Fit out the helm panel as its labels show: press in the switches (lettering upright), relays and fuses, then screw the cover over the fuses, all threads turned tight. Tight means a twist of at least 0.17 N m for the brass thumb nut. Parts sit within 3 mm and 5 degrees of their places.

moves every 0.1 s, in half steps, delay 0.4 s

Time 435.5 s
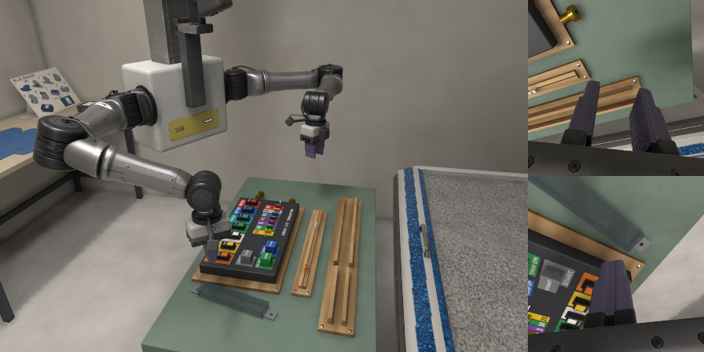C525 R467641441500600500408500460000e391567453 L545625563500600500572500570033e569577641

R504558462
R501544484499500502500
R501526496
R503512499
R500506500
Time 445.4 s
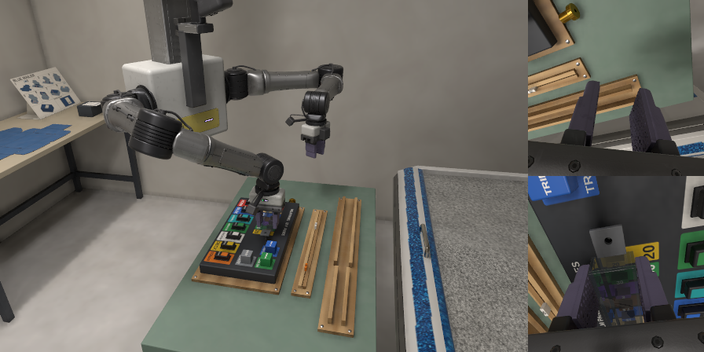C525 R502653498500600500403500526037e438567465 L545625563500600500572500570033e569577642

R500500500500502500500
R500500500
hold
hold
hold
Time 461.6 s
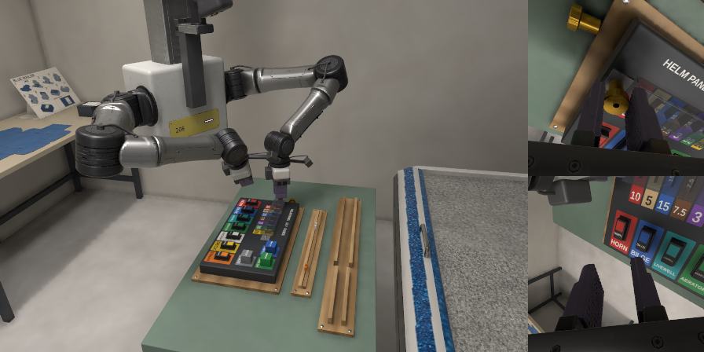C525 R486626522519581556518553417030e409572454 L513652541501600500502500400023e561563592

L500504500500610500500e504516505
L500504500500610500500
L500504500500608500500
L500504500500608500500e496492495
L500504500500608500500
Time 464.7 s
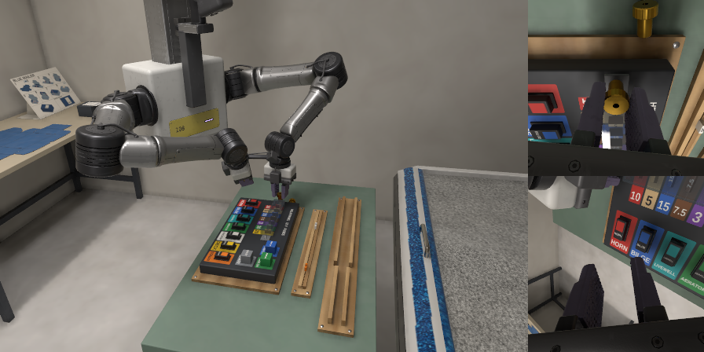C525 R486626522519581556518553417030e409572454 L513652541501600501590500457027e560560590

L500494500497430501500
L502494501497400501500e505502511
L502498501500392500500
L500500500500388500500
L498500499500388500500e502508501
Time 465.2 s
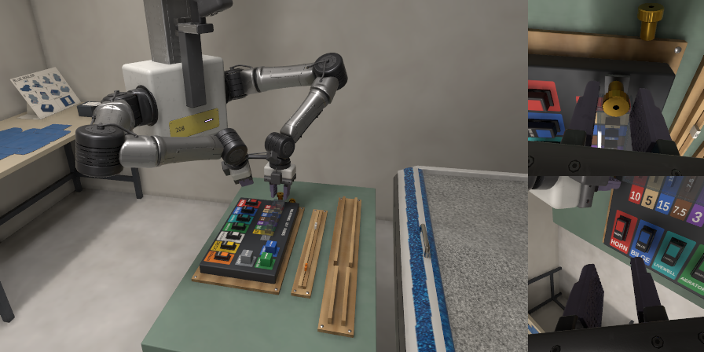C525 R486625522519581556518553417030e409572454 L513653541500600501596500470033e560561590

L500500500500390500500
L501500498498390499500
L500502500500388500500e504512505
L499500502500388500500
L500500500500390500500
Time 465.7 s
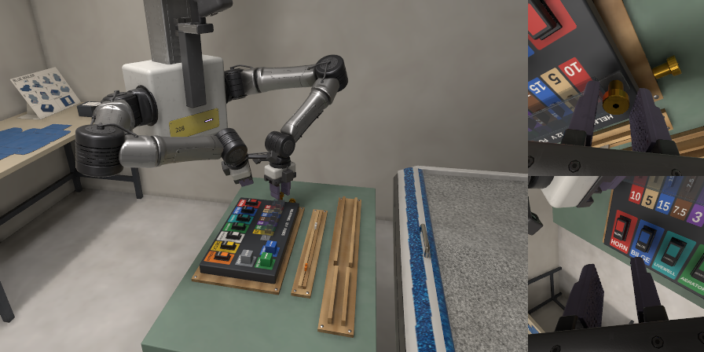C525 R486625522519581556518553417030e409572454 L513652541500600500574500568033e561563592

L500500500500390500500e504510505
L500500500500390500500
L500500500498390499500
L500502500498390499500e502512504
L500500500500388500500
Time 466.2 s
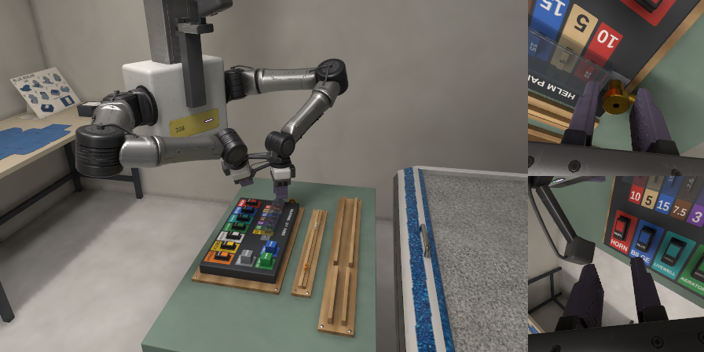C525 R486626522519581556518553417030e409572454 L513652541500600500477500597033e562566593

L500500500500388500500
L500500500500390500500e502512504
L500500500500390500500
L500500500500388500500
L500500500500388500500e504512508
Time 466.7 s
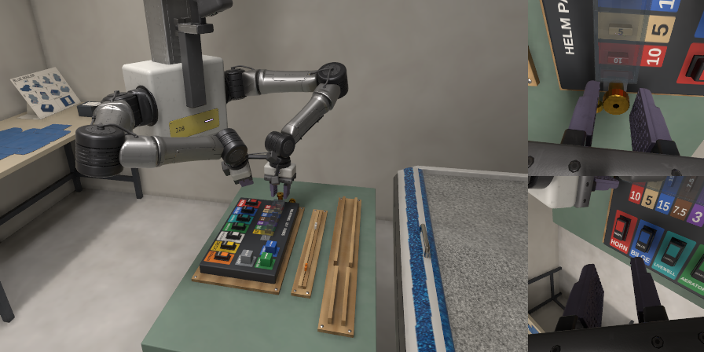C525 R486626522519581556518553417030e409572454 L513652541500600500404500528033e563569595

L500500500500390500500
L500500500498390499500
L500500500498390499500e501510503
L500500500500390500500
L500500500500390500500
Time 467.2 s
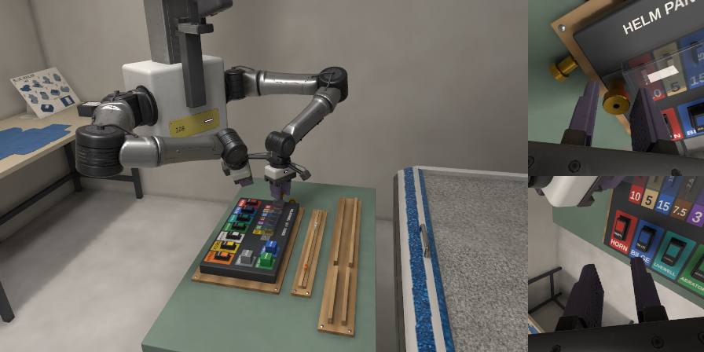C525 R486626522519581556518553417030e409572454 L514652541500600500429500430033e564573597

L500500500500414500495
L500500500500458500500
hold
L500500500500500500495
hold
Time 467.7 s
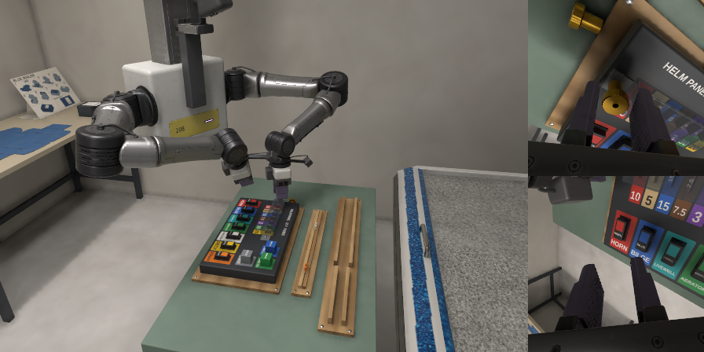C525 R486626522519581556518553417030e409572454 L514652541500600500523500403033e565577598

L500500500500500500495
hold
hold
L500500500500526500500e499490494
L500502500500570500495
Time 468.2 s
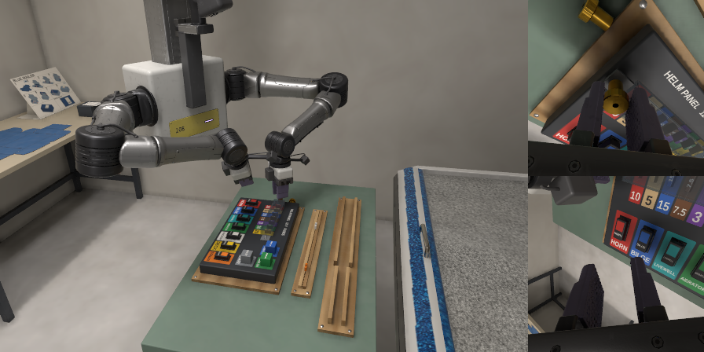C525 R486626522519581556518553417030e409572454 L513652541500600500533500406023e565579599

L500502500500602500500
L500502500500610500500e497484493
L500502500500612500500
L500502500500612500500
L500502500501610498500e495484489
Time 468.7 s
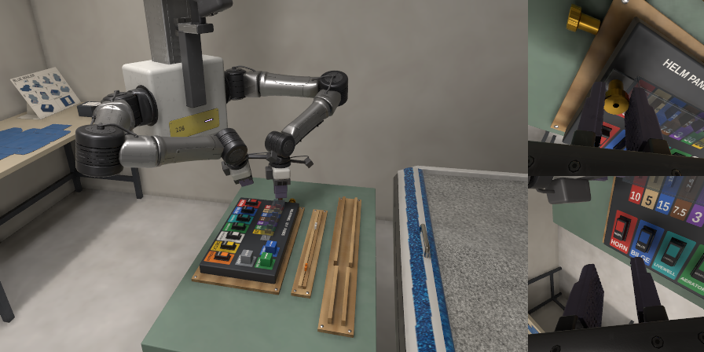C525 R486626522519581556518553417030e409572454 L513652541500600500499500400023e565577598

L500500500501610498500
L500500500500612500500
L500500500500612500500e496482492
L500500500500612500500
L500500500500610500500
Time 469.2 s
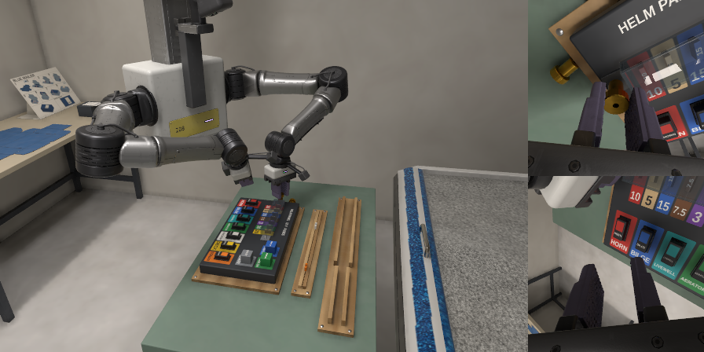C525 R486626522519581556518553417030e409572454 L513652541500600500412500452023e564573596

L500500500501610498500
L500500500501612498500e496486492
L500500500500612500500
L500500500500610500500e494482491
L500500500500610500500
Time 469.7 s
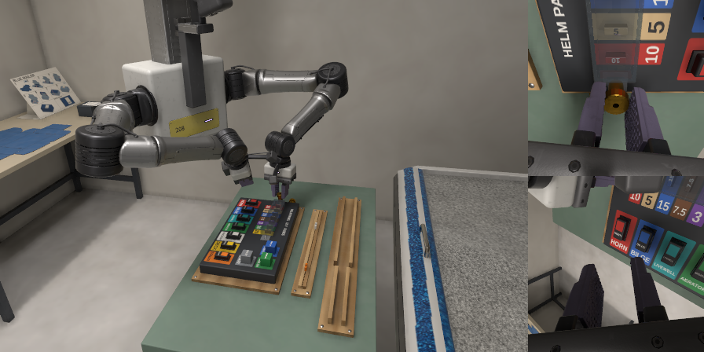C525 R486626522519581556518553417030e409572454 L513652541500600500415500553023e563569595

L500500500502610501500
L500500500501612498500
L500500500501612498500e494486491
L500500500502612501500
L500500500502610501500e496488495
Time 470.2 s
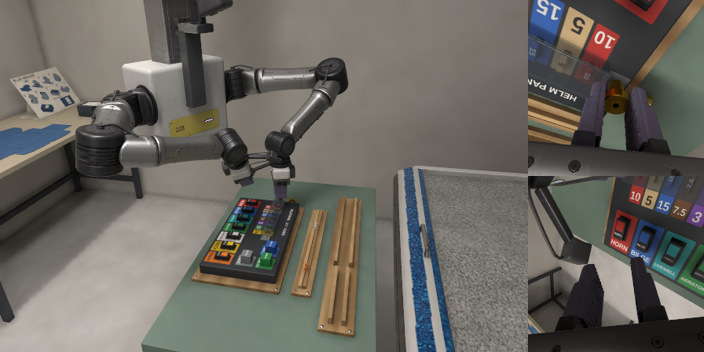C525 R486626522519581556518553417030e409572454 L513652541500600500504500600023e562565593

L500500500500610500500
L500500500500612500500e496488495
L500500500500612500500
L500500500500610500500e494488494
L500500500500584500500
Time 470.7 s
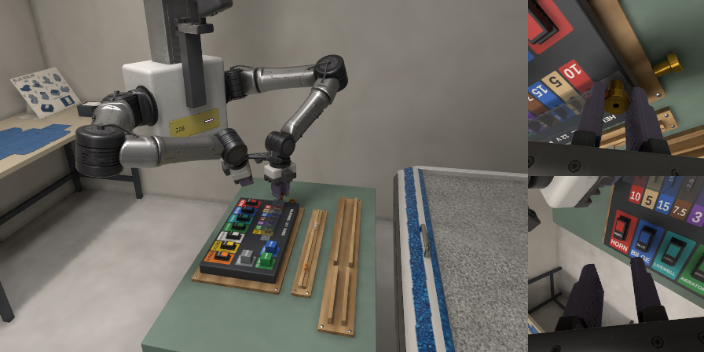C525 R486625522519581556518553417030e409572454 L513652541500600500589500545023e561563592

L500500500500540500500
L500500500500512500500
hold
hold
L500500500500498500510
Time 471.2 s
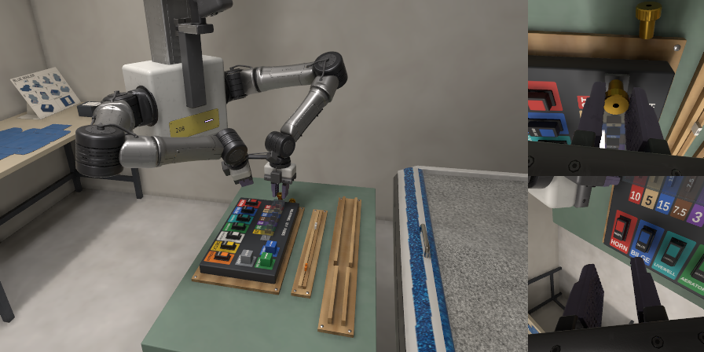C525 R486626522519581556518553417030e409572454 L513652541500600500591500458023e560560590

hold
hold
hold
hold
hold
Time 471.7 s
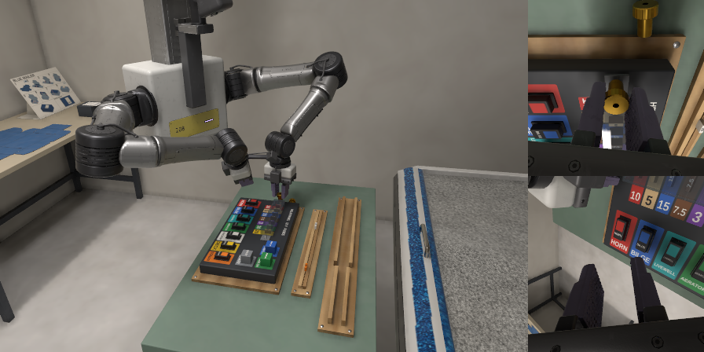C525 R486626522519581556518553417030e409572454 L513652541500600500590500456023e560560590

L500500500500476500500
L500500500500430500500
L500500500500398500500e502506501
L500500500500392500500
L501500498498390499500
L500502500500388500500e504510505
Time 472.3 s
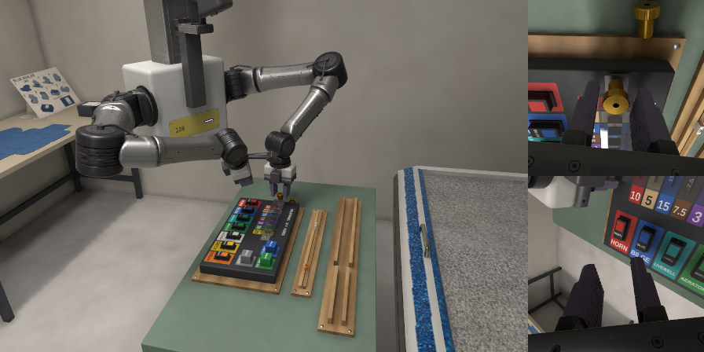C525 R486626522519581556518553417030e409572454 L513652541500600500593500463033e560560591

L500500500500390500500
L500500500500390500500
L500500500500390500500e504510505
L500500500500388500500
L500500500500390500500
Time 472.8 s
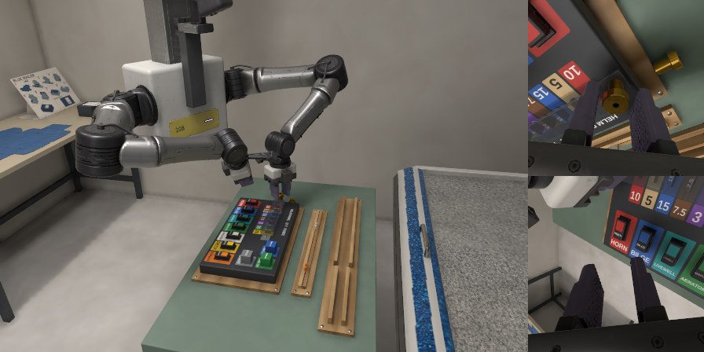C525 R486626522519581556518553417030e409572454 L513652541500600500580500560033e561563592

L500500500500388500500e502514504
L500500500498390499500
L500500500498390499500e502512504
L500500500500390500500
L500500500500388500500e504508505
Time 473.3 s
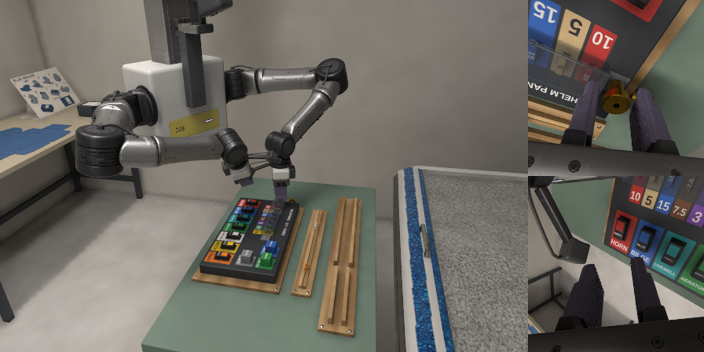C525 R486626522519581556518553417030e409572454 L513652541500600500488500599033e562566593

L500500500500388500500
L500500500500390500500
L500502500500390500500e504516508
L500500500500390500500
L500498500500390500500e501512503
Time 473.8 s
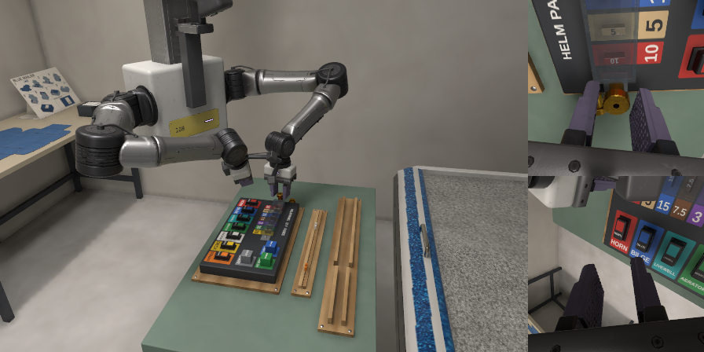C525 R486625522519581556518553417030e409572454 L514652541500600500407500538033e563569595

L500500500500390500500
L500502500498388499500e501514503
L500500500498388499500
L500500500500388500500
L500500500500390500500e502512504
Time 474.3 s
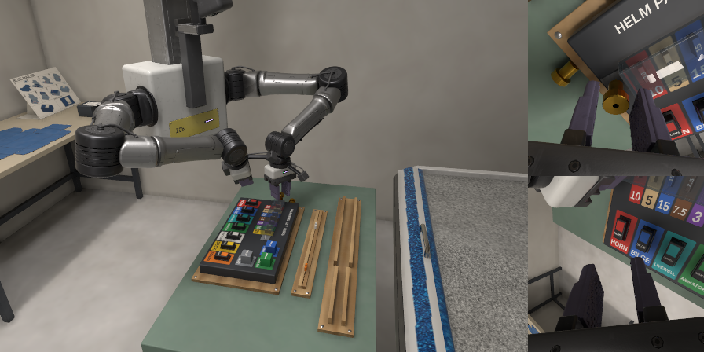C525 R486625522519581556518553417030e409572454 L513652541500600500421500439033e564573597

L500500500500416500495
L500500500500460500500
hold
L500500500
L500500500500500500495
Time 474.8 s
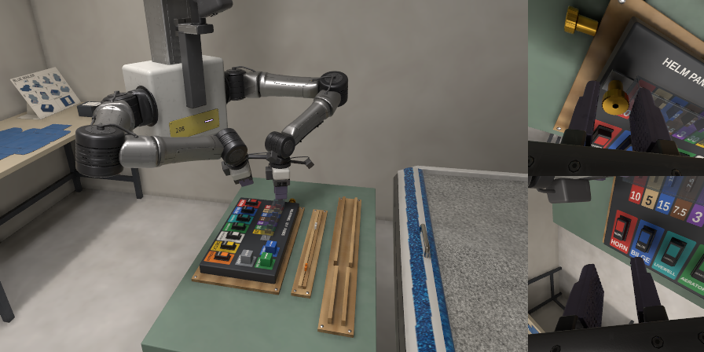C525 R486625522519581556518553417030e409572454 L514652541500600500516500401033e565577598

hold
L500500500500500500495
hold
L500500500500500500495
hold
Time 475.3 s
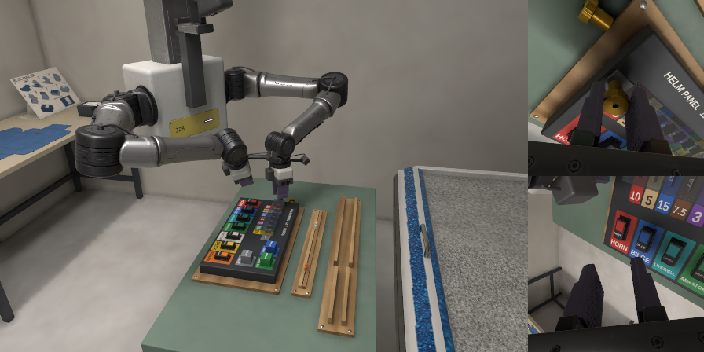C525 R486626522519581556518553417030e409572454 L514652541500600500533500406023e565578598

L500500500500526500500
L500500500500570500504
L500500500500600500500e497482493
L500500500500610500500
L500500500500612500500
L500500500500612500500e496486492
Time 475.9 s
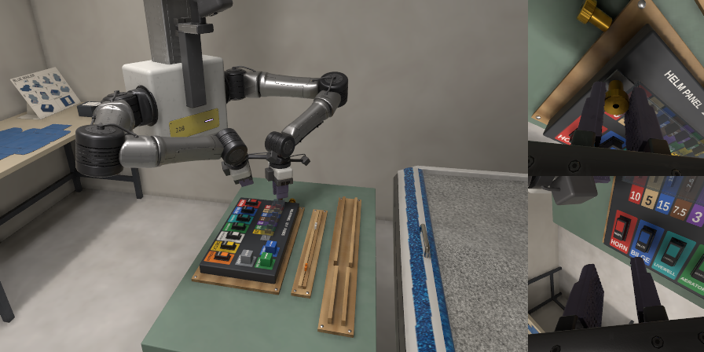C525 R486626522519581556518553417030e409572454 L513652541500600500525500403023e565578598

L500500500502610501500
L500500500500610500500e496484492
L500500500500612500500
L500500500500610500500
L500500500500610500500e496484492
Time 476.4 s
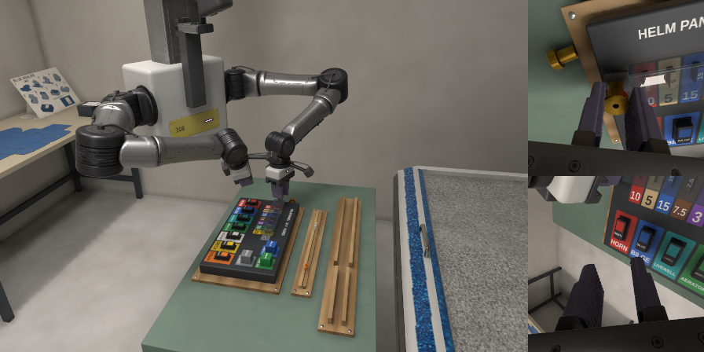C525 R486626522519581556518553417030e409572454 L513652541500600500431500427023e564574597

L500500500501612498500
L500500500501612498500
L500500500500610500500e498484496
L500500500500610500500
L500500500500610500500
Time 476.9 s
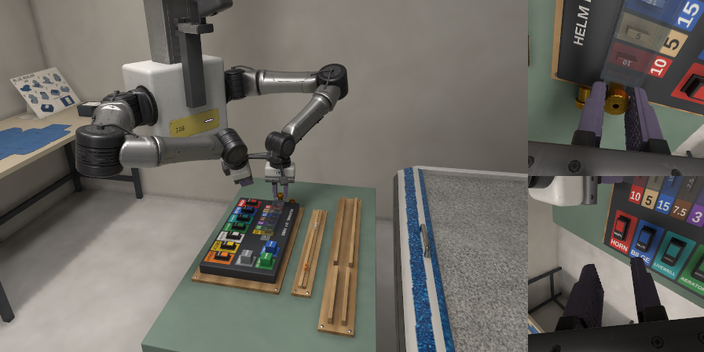C525 R486626522519581556518553417030e409572454 L513652541500600500403500524023e563570595

L500500500500612500500e496486495
L500500500500610500500
L500500500500610500500
L500500500500610500500e494486491
L500500500500612500500
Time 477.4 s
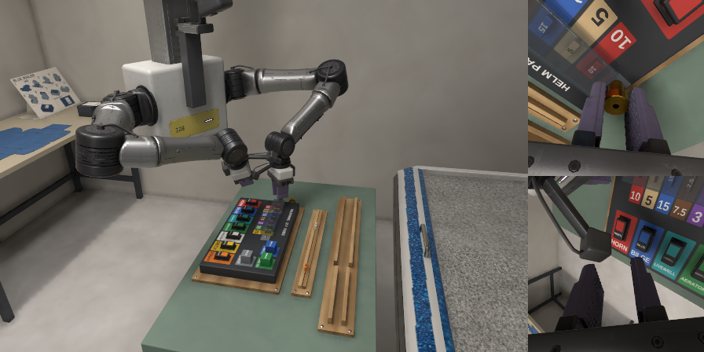C525 R486626522519581556518553417030e409572454 L513652541500600500473500596023e562567593

L501500498500612500500
L501500498501612498500
L501500498501610498500e492486490
L501500498500610500500
L500500500500612500500
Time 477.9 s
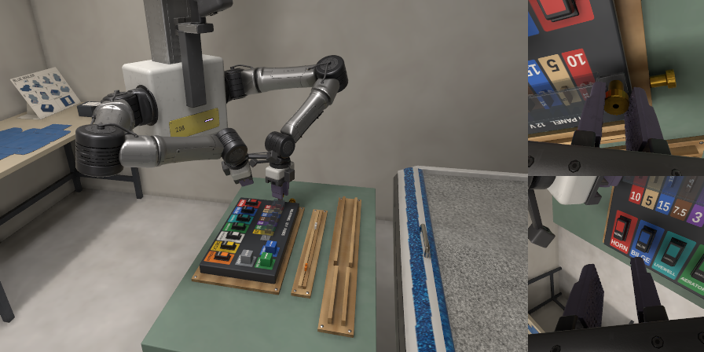C525 R487625522519581556518553417030e409572454 L513652541500600500571500571023e561563592

L500500500500586500500
L500500500500542500500
hold
hold
L500500500500500500510
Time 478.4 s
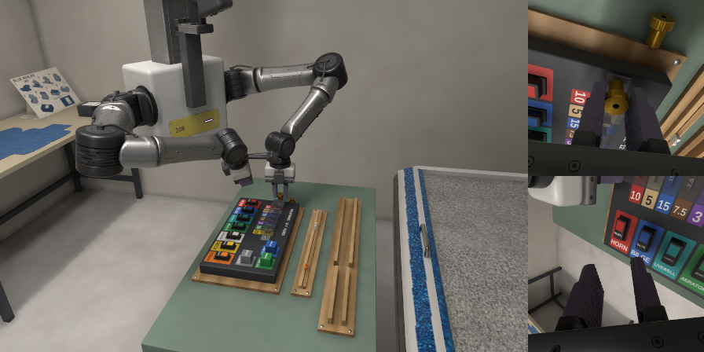C525 R486626522519581556518553417030e409572454 L513652541500600500596500473023e560561591

hold
hold
hold
L500500500500492500500e496494495
L500500500500452500500e496498495
L501500498500410500500
